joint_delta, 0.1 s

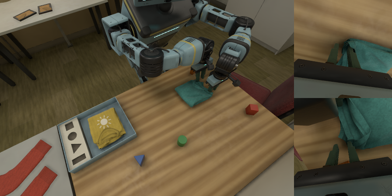R joints 136 4 -99 102 88 -79 101, 452 65 784, 17 3 -99, -5 -100 -4, 25. L joints 124 18 -87 86 89 -95 -114, 553 63 781, -3 3 -100, -2 -100 -3, 24. Torso joints 254. Base. Camera 813 -474 1456, -51 25 -83, 52 85 -6

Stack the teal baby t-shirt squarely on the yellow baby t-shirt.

R501491506489503498493506 L503510502508501495499507 B500500500
